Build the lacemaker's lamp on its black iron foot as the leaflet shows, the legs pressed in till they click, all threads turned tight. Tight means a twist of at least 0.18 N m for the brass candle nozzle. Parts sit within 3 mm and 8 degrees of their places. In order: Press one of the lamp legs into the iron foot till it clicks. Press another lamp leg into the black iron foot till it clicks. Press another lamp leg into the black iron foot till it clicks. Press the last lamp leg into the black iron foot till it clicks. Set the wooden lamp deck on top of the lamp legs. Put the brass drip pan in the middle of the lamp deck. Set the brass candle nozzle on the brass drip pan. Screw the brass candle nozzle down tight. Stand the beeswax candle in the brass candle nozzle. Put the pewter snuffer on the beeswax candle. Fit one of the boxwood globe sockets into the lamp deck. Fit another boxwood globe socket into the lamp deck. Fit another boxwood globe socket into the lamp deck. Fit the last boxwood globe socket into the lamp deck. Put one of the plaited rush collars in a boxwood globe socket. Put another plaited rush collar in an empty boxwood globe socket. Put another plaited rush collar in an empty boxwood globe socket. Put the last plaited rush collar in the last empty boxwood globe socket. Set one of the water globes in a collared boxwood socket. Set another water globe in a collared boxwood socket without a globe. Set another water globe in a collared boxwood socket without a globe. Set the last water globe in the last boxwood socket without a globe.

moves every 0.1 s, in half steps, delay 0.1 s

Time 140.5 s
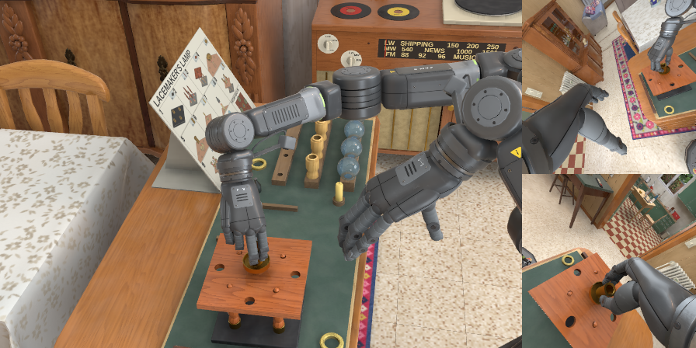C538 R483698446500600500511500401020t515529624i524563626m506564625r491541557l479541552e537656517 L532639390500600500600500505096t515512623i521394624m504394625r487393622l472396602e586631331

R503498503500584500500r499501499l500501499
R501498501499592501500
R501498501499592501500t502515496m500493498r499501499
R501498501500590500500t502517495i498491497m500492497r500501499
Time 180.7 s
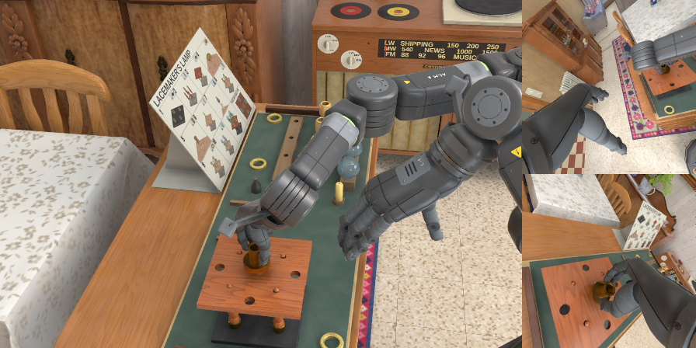C538 R483699446500600500450500587033t515523624i524571625m507571625r490540562l479540556e540649490 L532639390500600500600500505096t515512623i521394624m504394625r487393622l472396602e586630331

R501496504500466500500r500500502
R501496504500446500500r500500502
R501496504499430499500l500500502
R503498503499418499500e488488585
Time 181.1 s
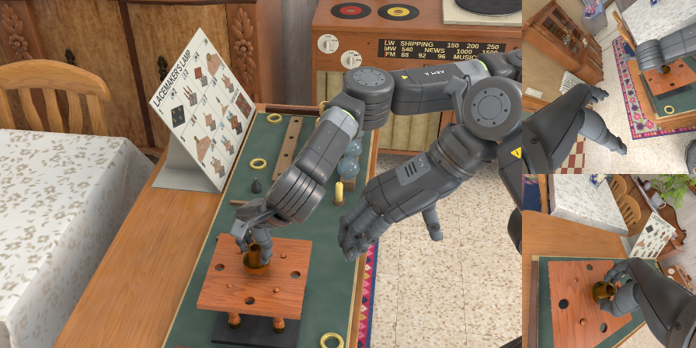C538 R483698446500600500429500570033t515523624i524571625m507571625r490540565l478540558e538648500 L532639390500600500600500505096t515512623i521394624m504394625r487393622l472396602e586631331

R503498503500414500500
R503498503499418501500l501499501
R501498501499428501500
R501498501499444499500
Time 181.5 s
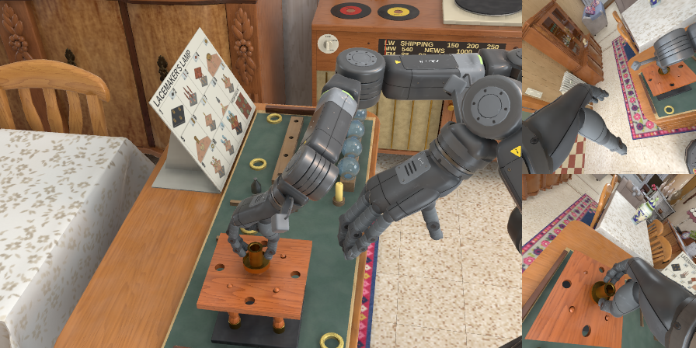C538 R483698446500600501402500522033t515523624i524571625m507571625r490540566l479539559e537647516 L532639390500600500600500505096t515512623i521394624m504394625r487393622l472396602e586631331

R501498501499462499500e501500530
R503498503
R503498503499494501500
hold
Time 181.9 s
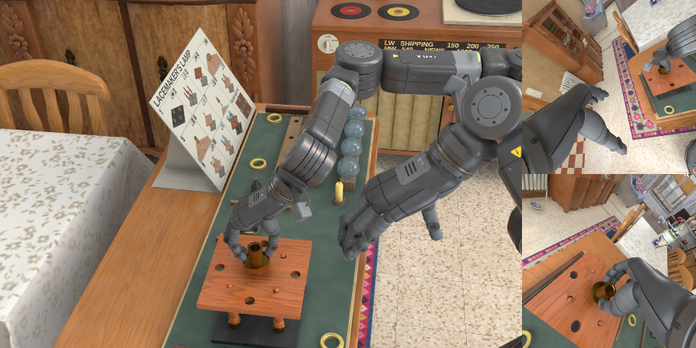C538 R483698446501600500400501499033t515523624i524571625m507571625r490540566l479539560e537647520 L532639390500600500600500505096t515512623i521394624m504394625r487393622l472396602e586631331

R501498501500500500500
hold
hold
Rt500502500i500499500m500499500
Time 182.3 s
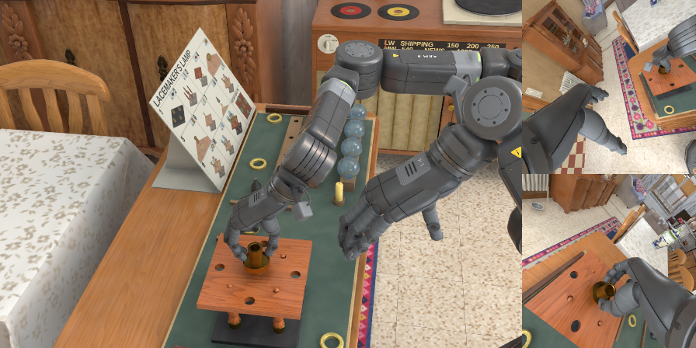C538 R483698446501600501400501499033t515523624i524570625m507571625r490540566l479539560e537647520 L532639390500600500600500505096t515512623i521394624m504394625r487393622l472396602e586631331

Rt500505500i500494500m500493500
Rt500505500i500491500m500491500
Rt500505500i500496500m500496500
Rt500504500i500496500m500501500
Rt501512497i499496499m499495498r500500499l500500499
Rt503527490i498488496m499486494r500500497l500500497
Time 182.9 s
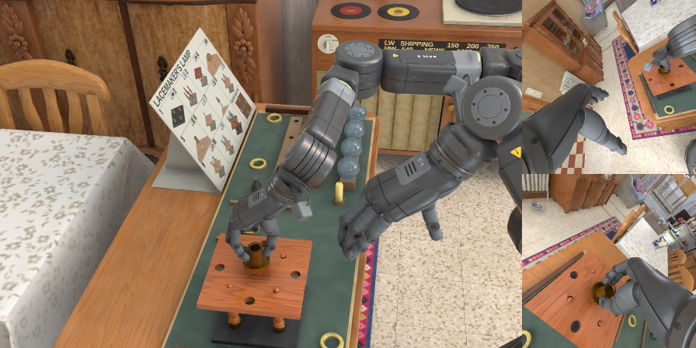C538 R483698446501600500400501499022t515528625i524564626m507566625r490540566l479539559e537647520 L532639390500600500600500505096t515512623i521394624m504394625r487393622l472396602e586631331

Rt504532486i497484494m499483492
Rt502525491i498487496m499487495r500500497
Ri498487496m499485495r500500497l501501498
Rm500486495l501501498
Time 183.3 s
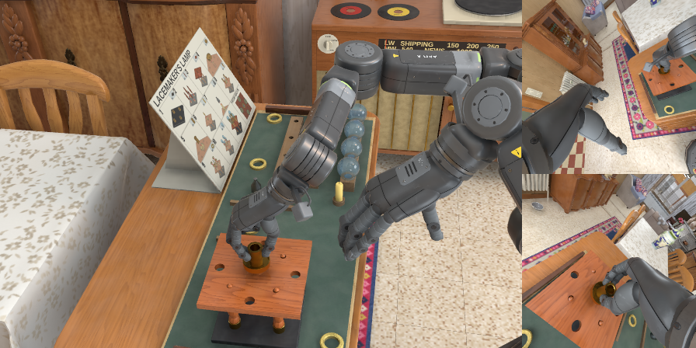C538 R483699445501600500400501499019t515530624i524563625m505564625r490540562l479539556e537647520 L532639390500600500600500505096t515512623i521394624m504394625r487393622l472396602e586631331

Rt501523492i498489496m500487495r500500497l501501498
Rt501521493i498490497m500488495r500500497l500500498
R501498504500514500500t501519494i499491497m500489496l500500498
R501498504500532500500r500501497l500500498
R503498503500556500500l500501498
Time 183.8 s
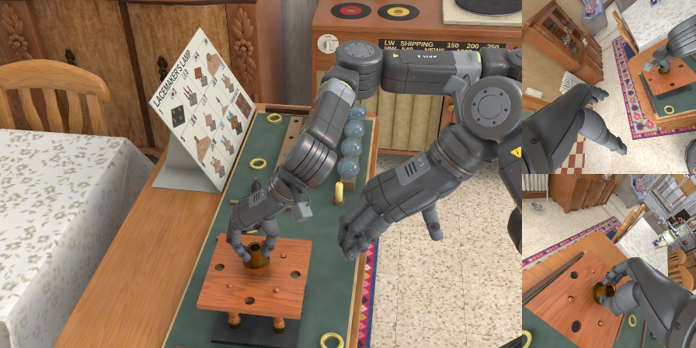C538 R483698446501600500400501504019t515529624i524563625m506564625r490540559l479540553e537647518 L532639390500600500600500505096t515512623i521394624m504394625r487393622l472396602e586631331

R503498503500576500500t502521493i498491497m499488495e497498426
R503498503500574500500t504523492i498491497m499487495r499501499l500501499
R503498503500560500500i497490497m499487494l500501499
R504498504500536500500t508522492r500502499
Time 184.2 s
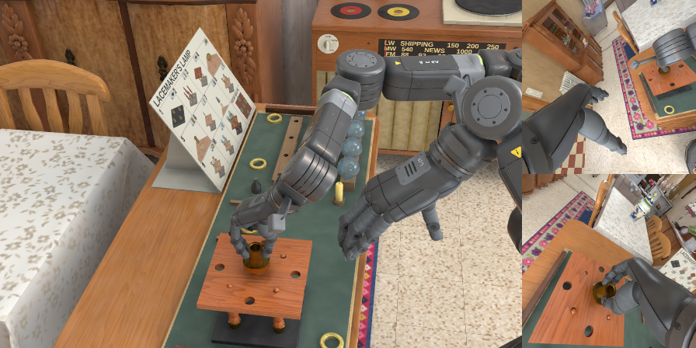C538 R483699445501600500412501548018t511530624i525562625m507565626r490541557l478541551e537647506 L532639390500600500600500505096t515512623i521394624m504394625r487393622l472396602e586630331

Rt509522493i498491497
hold
hold
Rt510521493m499487495r499501500
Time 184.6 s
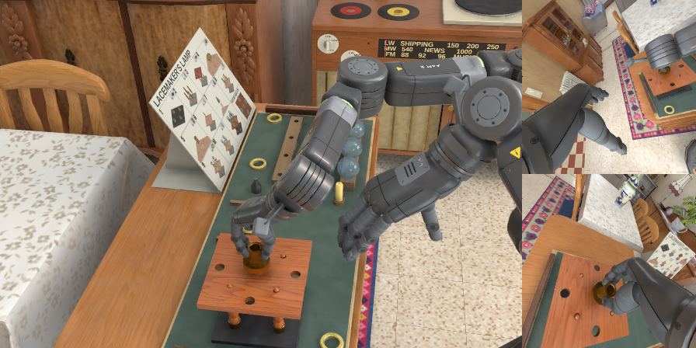C538 R483699446500600500418501557018t511530624i525562625m507564625r490543556l478542551e537647504 L532639390500600500600500505096t515512623i521394624m504394625r487393622l472396602e586630331

Rt506513496i498494498m499492497
Rt501502500i499499500m500499500r500499500
Rt500499500i500501500m500501500r501499500
Rt500499500i500501500m500502500
R503498503500500500500t500498500i500501500m500502500
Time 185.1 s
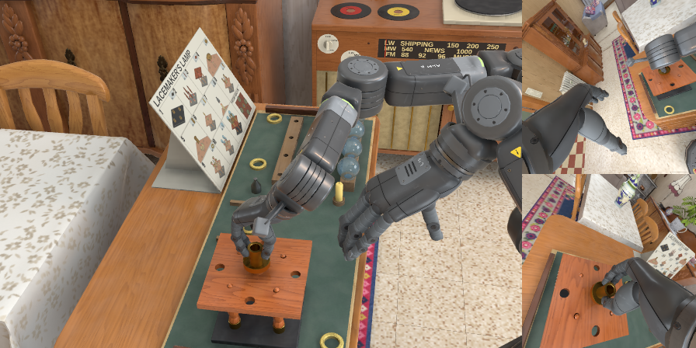C538 R483699446500600500418500557022t511528624i525564625m507566626r490542556l478542551e537647504 L532639390500600500600500505096t515512623i521394624m504394625r487393622l472396602e586630331

Rt500498500i500502500m500503500
Rt501495500i499506500m500504500r500499502l500499502
Rt503496500i499506500r499499504l500499503
Rl501498506
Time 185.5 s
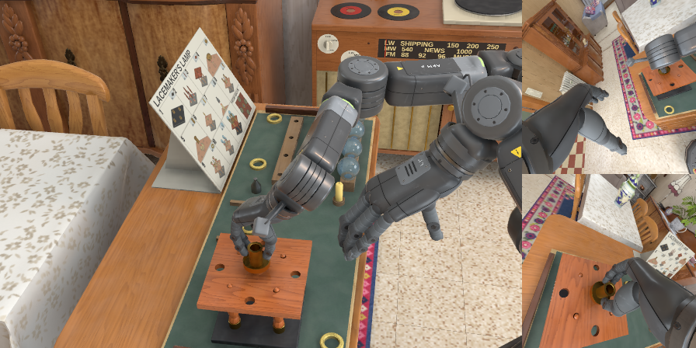C538 R483699446501600500418500557031t512524624i524569625m506570626r491541558l478541552e537647504 L532639390500600500600500505096t515512623i521394624m504394625r487393622l472396602e586631331

R501496501500500500500t503499500i499501500r499499506l500499504
R501496501500494500500r500499505l500500503
R501498501500478500500r500499505l500500502
R503498503500456500500r500500502e496494541
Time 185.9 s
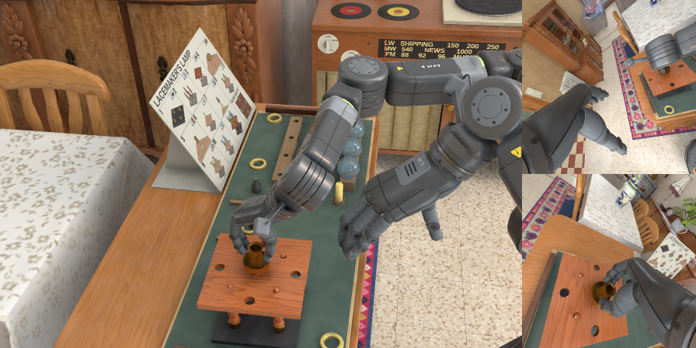C538 R483698446501600500415500553032t514523624i524570625m506570626r490540564l478540557e537647505 L532639390500600500600500505096t515512623i521394624m504394625r487393622l472396602e586631331

R501498504499434501500r500500502
R501496504499424501500l500500501
R504496504499432501500e501500564
R504498501499450501500
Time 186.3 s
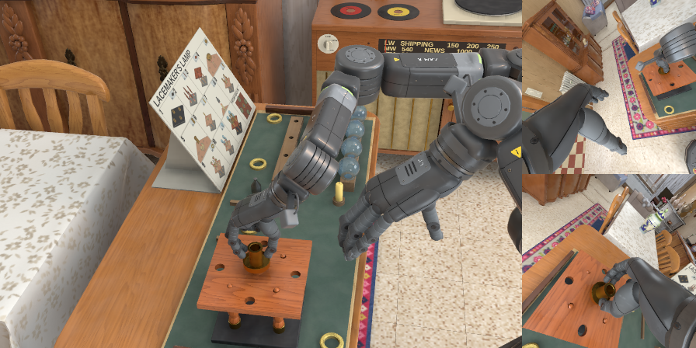C538 R483698446500600500401500510032t514523624i523570625m506570626r490540566l478540558e537647518 L532639391500600500600500505096t515512623i521394624m504394625r487393622l472396602e586631331

hold
R503498500500492500500l501499501
hold
hold
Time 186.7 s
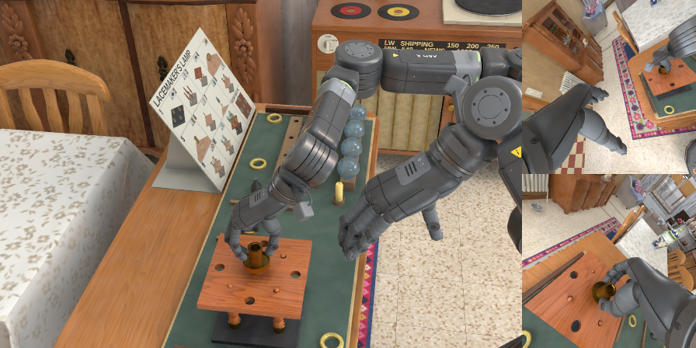C538 R483698446500600501400500499032t514523624i523570625m506570626r490540566l479539559e537647520 L532639390500600500600500505096t515512623i521394624m504394625r487393622l472396602e586631331

R501498504t501501501i500498500m500498500
Rt501506501i500495500m500494500
Rt500510500i500495500
Rt500506500i500495500m500494500
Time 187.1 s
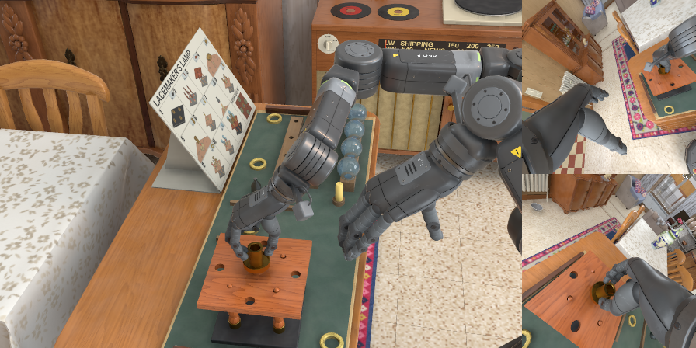C538 R483698446500600500400500499024t515528625i524566625m506566626r490540566l479539559e537647521 L532639390500600500600500505096t515512623i521394624m504394625r487393622l472396602e586631331

Rt500501500i500495500m500494500
Rt500506498i500497499m500497498
Rt502522493i499491497m499491496r500500498l500500498
Rt504535485i498486494m499485492r500500497
Rt504536484i497484494m499484492l501500497
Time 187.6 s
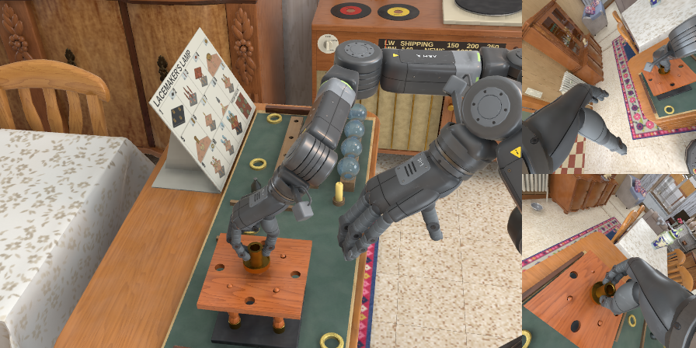C538 R483699446500600500400500499019t515530624i524564625m506564625r490540565l479539558e537647520 L532639390500600500600500505096t515512623i521394624m504394625r487393622l472396602e586631331

Rt505536484i497483494m499482492r500500497l501501497
Rr500500497
Rt505535484r500500497l501501498
Rt505533486i498484495m501484493r500500497l500500498
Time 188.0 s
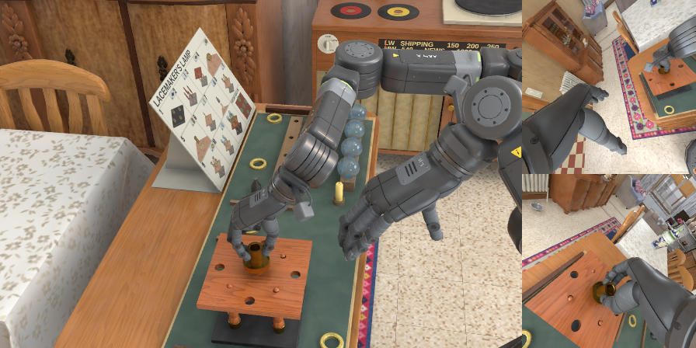C538 R483699446500600500400500499018t514531624i523564625m505563625r490540561l479540555e537647520 L532639390500600500600500505096t515512623i521394624m504394625r487393622l472396602e586631331

R500496503500514500500t504531487i498485495m501485493l500500498
R500496503500532500500t504530488i498486495m501486494r500501497l500500498
R501498501500556500500t504528489i498487495m499487494l500501498
R501498501500576500500t505526490i498489496r500501498e497498426
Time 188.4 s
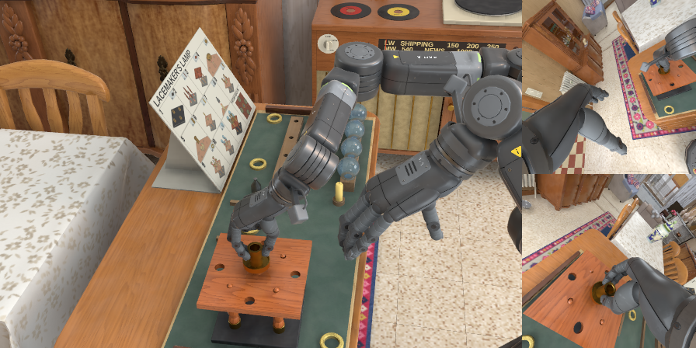C538 R483699446500600500402500518018t512530624i524563625m507565625r490541558l479540552e537647516 L532639390500600500600500505096t515512623i521394624m504394625r487393622l472396602e586631331

R503498503500576500500t507525491m499487495r500501498
R501496504500562500500t510524491i497491497l500501499
R503496506500536500500m500485494r499501499
R503496503500516500500t513524492i497490497m500487495r499501499
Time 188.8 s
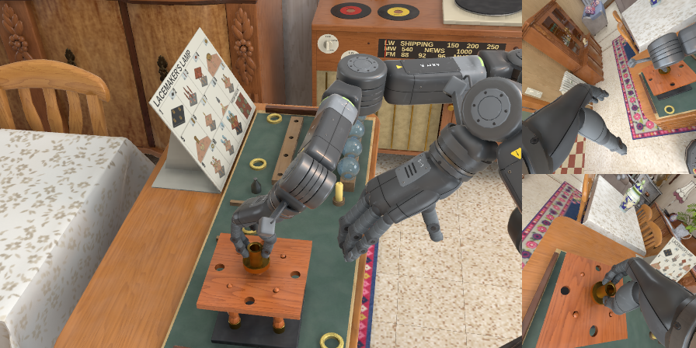C538 R483699446500600500417500556018t508531624i524563625m506564625r490542556l478542551e537647505 L532639390500600500600500505096t515512623i521394624m504394625r487393622l472396602e586630331

hold
Rt514525491i498488496r500501499
hold
Rt515524491r500501500
Rt513521493i497490497m499490496
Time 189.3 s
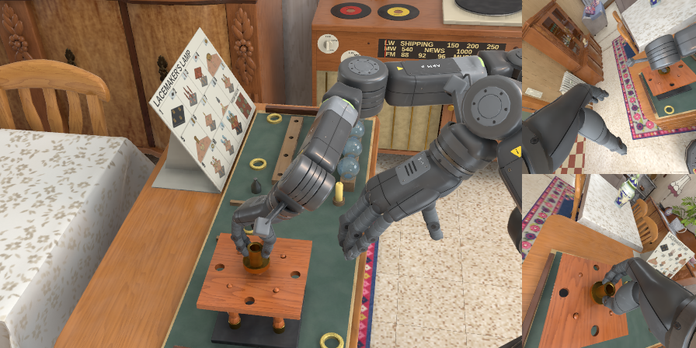C538 R483699446500600500418500557018t510530624i525564625m507564625r490543556l478542551e537647504 L532639390500600500600500505096t515512623i521394624m504394625r487393622l472396602e586631331

Rt505509498i498496499m499496498
Rt499500500i500501500m500501500r500499500
Rt499499500
Rt500499500i500502500m501501500
Rt501498500i500502500m500502500
R503498503t502496500i500505500m500504500
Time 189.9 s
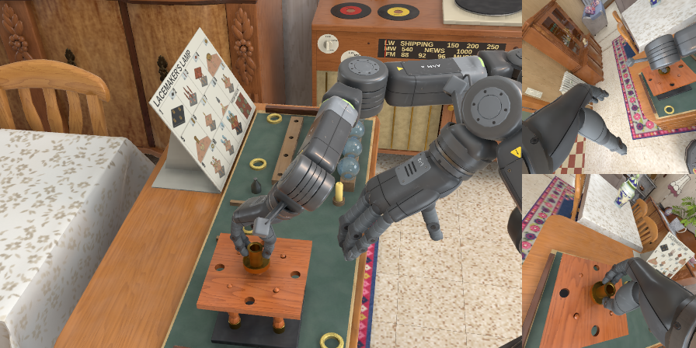C538 R483698446500600500418500557023t508528624i525566625m507567626r490542556l478542551e537647504 L532639390500600500600500505096t515512623i521394624m504394625r487393622l472396602e586631331

Rt504491500i500507500m499508499r500498503l500499501
Rt504494500i499505500m499506499r500499506l501498505
Rt504496500m499503500r500499505l500498504
Rt503500500r500500503l500500504
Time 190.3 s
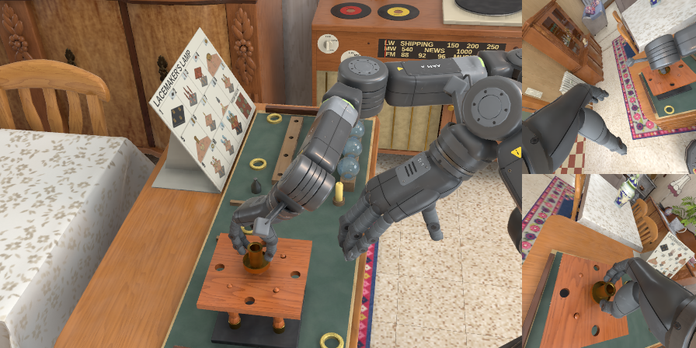C538 R483698446500600500418500557037t513521624i524572625m506573625r490540561l478540555e537647504 L532639390500600500600500505096t515512623i521394624m504394625r487393622l472396602e586631331

Rr500500502l500499504
R503496503m500499500r500500502l501499504
R504484507r500500502
R507468513500496500500r500500502
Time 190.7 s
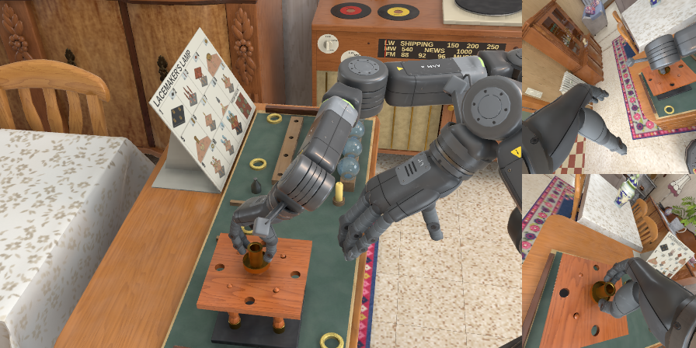C538 R483698446500600500418500557036t515521624i524572625m506573625r490540563l479539559e537647504 L532639390500600500600500505096t515512623i521394624m504394625r487393622l472396602e586631331

R523472540500486500500r500500502e500476559
R541490572500474500500r500500502
R556508599500466500500
R563512609500464500500
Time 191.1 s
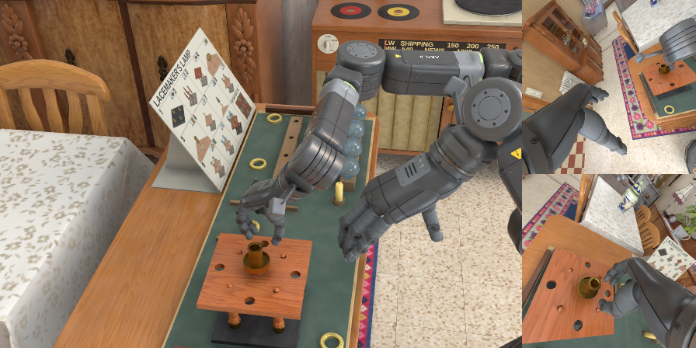C538 R489695457500600500411500545036t515521624i524572625m506572625r490540566l479539559e538644522 L532639390500600500600500505096t515512623i521394624m504394625r487393622l472396602e586631331

R565514610499462499500
R563514609499462499500e551504647
R562516608499460499500
R563514609501462499500
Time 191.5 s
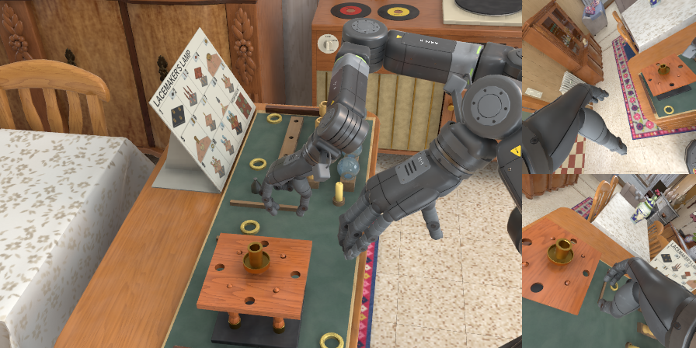C538 R501698478499600499402500520036t515521624i524572625m506572625r490540566l479539559e547646551 L532639390500600500600500505096t515512623i521394624m504394625r487393622l472396602e586631331

R563516609501462499500
R563514609500462500500
R563514609499460499500e624514619
R563514609499460499500e638510608
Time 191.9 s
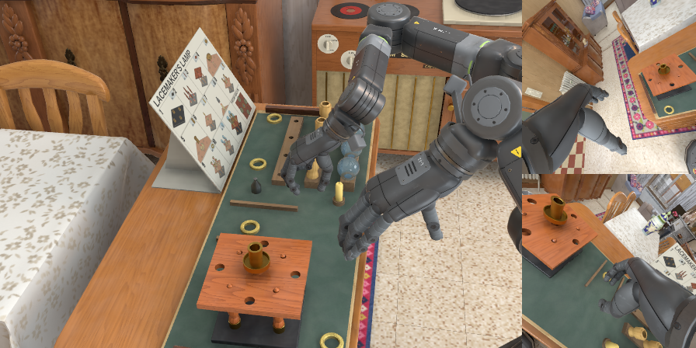C538 R513702500500600500400500494036t515521624i524572625m506572625r490540566l479539559e567649576 L532639391500600500600500505096t515512623i521394624m504394625r487393622l472396602e586631331

R562516608499462499500e647510591
R562516605500462500500
R556520596500462500500
R549528584500464500500
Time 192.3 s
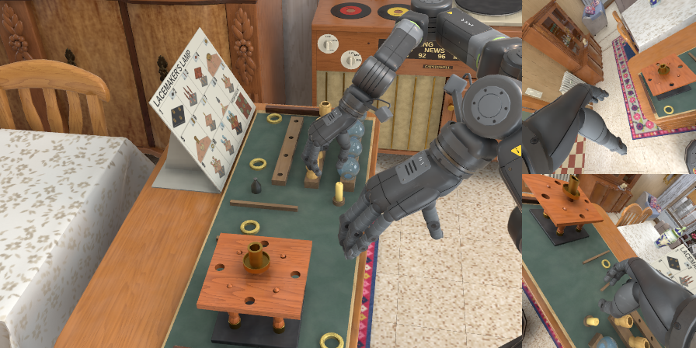C538 R525705520500600499405500468036t515521624i524572625m506572625r490540566l479539559e596651591 L532639391500600500600500505096t515512623i521394624m504394625r487393622l472396602e586631331

R537548565500474500500
R525570545
R513574524501496499500
R504562510
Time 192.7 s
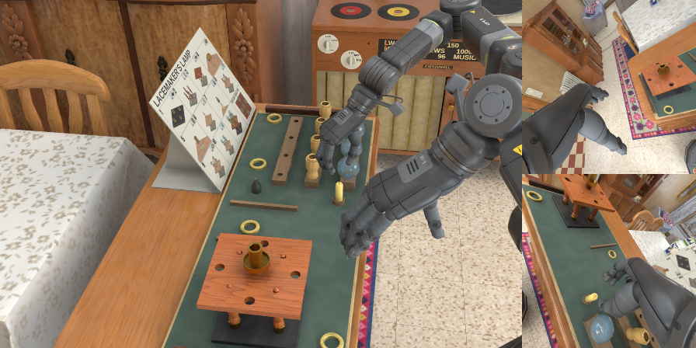C538 R531717530500600499409500458036t515521624i524572625m506572625r490540566l479539559e609653593 L533638391500600500600500505096t515512623i521394624m504394625r487393622l472396602e586631331

R500534500
R500514497
hold
hold
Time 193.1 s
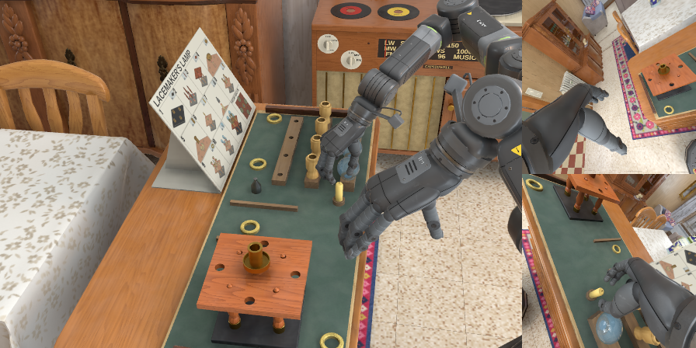C538 R531722530500600500409500458036t515521624i524572625m506572625r490540566l479539559e608654593 L532638391500600500600500505096t515512623i521394624m504394625r487393622l472396602e586631331

hold
hold
R499498499
R497498497
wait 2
R499500499
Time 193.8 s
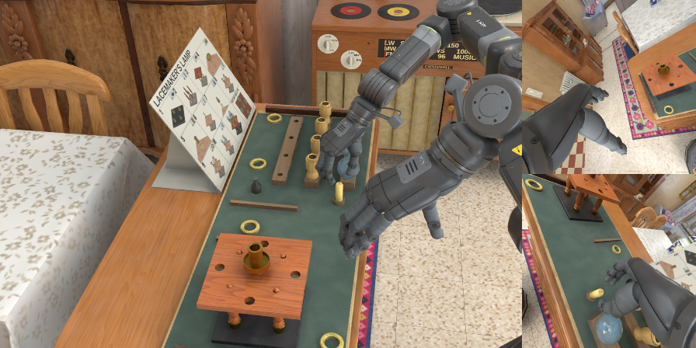C538 R531721530500600500409500458036t515521624i524572625m506572625r490540566l479539559e607654593 L532638391500600500600500505096t515512623i521394624m504394625r487393622l472396602e586631331

hold
Ri500499500m500499500
R500508500t500502500
R501520499t501512498i499494499m500494498r500500499l500500499
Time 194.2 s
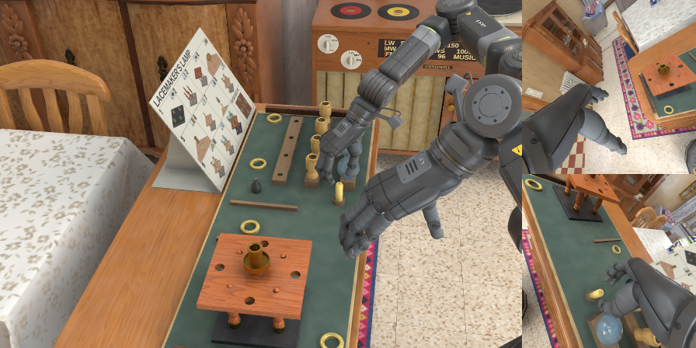C538 R530722530500600500409500458035t515521624i524572625m506572625r490540566l479539559e607654593 L532638391500600500600500505096t515512623i521394624m504394625r487393622l472396602e586631331

R501532499t500502500i500497500m500497500r500500501l500500501
R499536499t501508499i499496500m500495499r500500499l500501500
R499534499t500496501i500502501m500502501r500500501
R501530499i500501501m500501501
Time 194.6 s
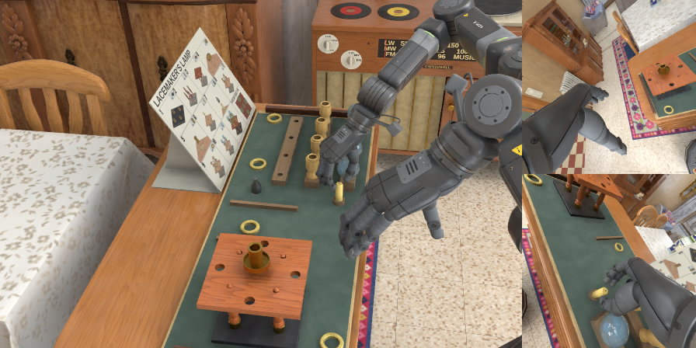C538 R530728530500600500409500458024t515528623i523567625m506567625r490540566l479539559e605655593 L532638391500600500600500505096t515512623i521394624m504394625r487393622l472396602e586631331

R500518500i501501500
Rl500499500
hold
hold
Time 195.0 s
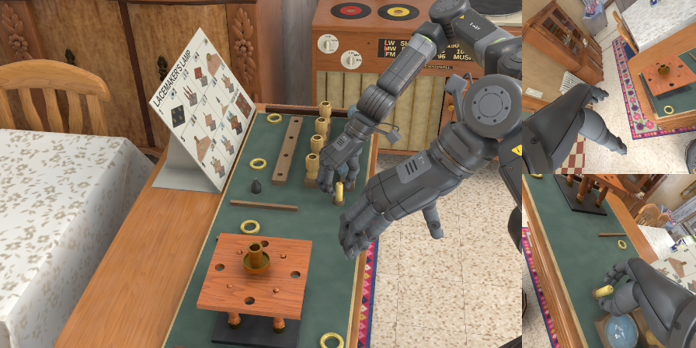C538 R530731530500600500409500458029t515525624i524569625m506569626r490540566l478539559e604655592 L532638391500600500600500505096t515512623i521394624m504394625r487393622l472396602e586631331

R501498499t500504500i500496500m500495499
Rt500505500i500495500m500494500
hold
Rt500504500i500495500m500495500
Rt500504500i500495500m500494500
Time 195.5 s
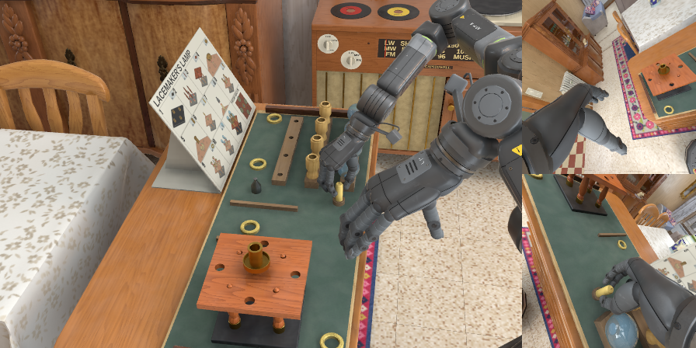C538 R530731529500600500409500458018t515530624i524563625m506563626r490540566l478539559e604655592 L532638391500600500600500505096t515512623i521394624m504394625r487393622l472396602e586631331

Ri500495500
Rt500504500i500495500m500495500
Rt500499500i500495500m500500499
Rt500502499i499499499m500498499
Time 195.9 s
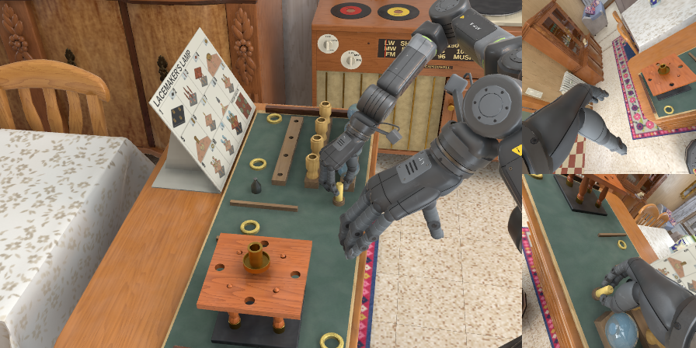C538 R530731529500600500409500458012t515531625i524558626m506558626r490540566l478539559e604655592 L532638391500600500600500505096t515512623i521394624m504394625r487393622l472396602e586631331

Rt500507498i499498499m500497498r500500499
Rt501510498m500495499r500500497l501501497
Ri499497499
Ri499496499m500495498r500500497
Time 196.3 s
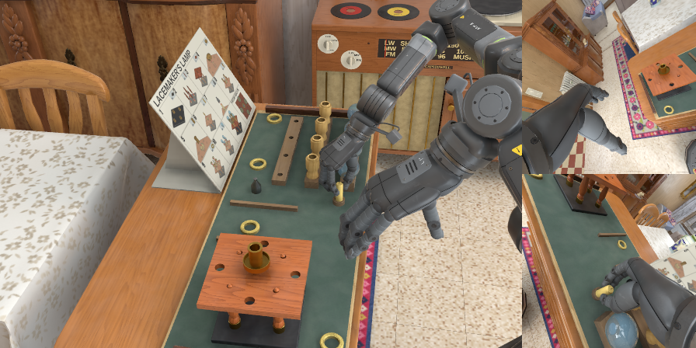C538 R530731529500600500409500458011t516532624i524559626m506558626r490540564l479540557e604655592 L532638391500600500600500505096t515512623i521394624m504394625r487393622l472396602e586631331

Rr500500497l501500498
Rr500500497l500500498
Rt500509497r500500497l500500498
Rr500500497l500500498
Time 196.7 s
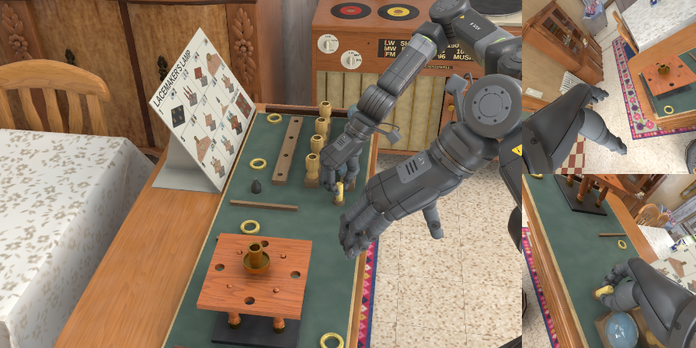C538 R530731529500600500409500458011t516532624i524558626m506558625r490540561l479540555e604655592 L532638391500600500600500505096t515512623i521394624m504394625r487393622l472396602e586631331

Rl500501498
Rr500501497l500501498
R500488497i499495498l500501498
R499470496
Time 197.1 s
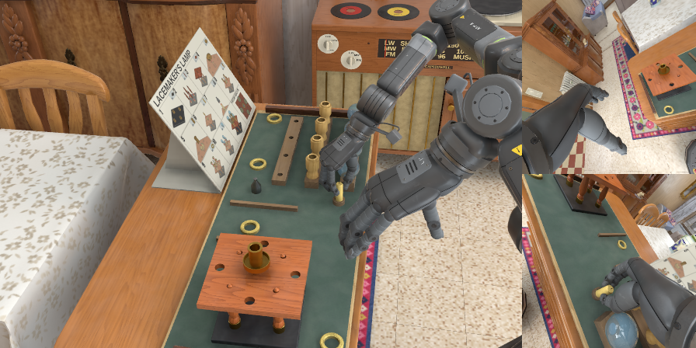C538 R531731529500600500409500458011t516532624i524558626m506558625r490541557l478541552e604655592 L532638391500600500600500505096t515512623i521394624m504394625r487393622l472396602e586631331

R489454477t500510497m500495497r499501499l500501499
R472448449
R456446422e414494479
R448446411m499496499r500502499
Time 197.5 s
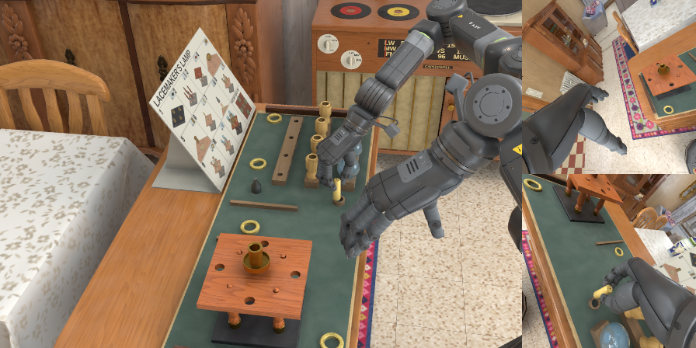C538 R526722521500600499409500458010t515533624i524559625m507557624r490541557l478542551e597655591 L533638391500600500600500505096t515512623i521394624m504394625r487393622l472396602e586631331

R444444407
R445446402t501511497i499494498
R445444402
R446444404
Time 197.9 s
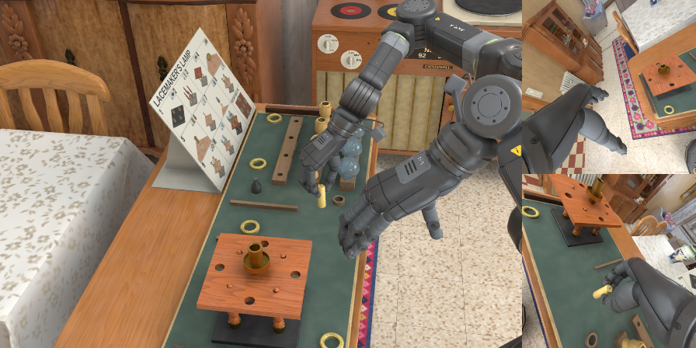C538 R515711503501600500409501458010t515533624i524559625m506556625r490543556l478542551e576652582 L532639391500600500600500505096t515512623i521394624m504394625r487393622l472396602e586631331

R448442405e405472430
R448444405e414470425
R446442404500498503500e421468421
R448444405e429468418
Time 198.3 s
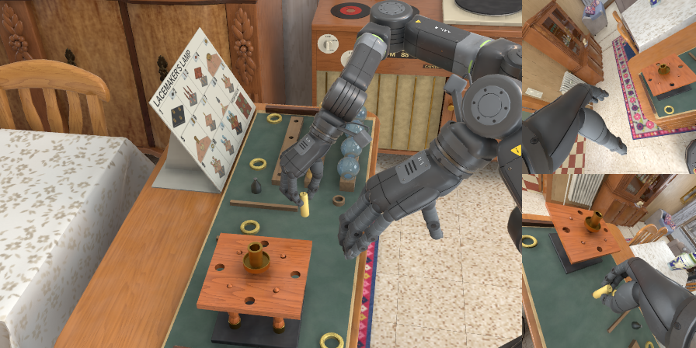C538 R504701484500600500410500457010t515533624i524559625m506556625r490543556l478542551e558647567 L532639391500600500600500505096t515512623i521394624m504394625r487393622l472396602e586631331

R448444408
R448444408
R448442405
R448444405
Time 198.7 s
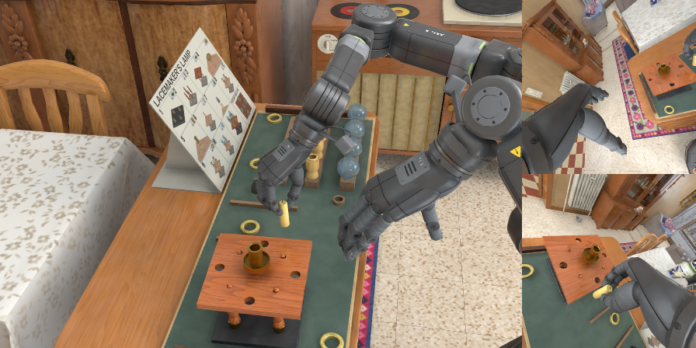C538 R494690466500600500410500457010t515533624i524559625m506556625r490543556l478542551e547641550 L532639390500600500600500505096t515512623i521394624m504394625r487393622l472396602e586631331

R449446409
R451448414e469474401
R461466429e479478417
R475492455e486494443
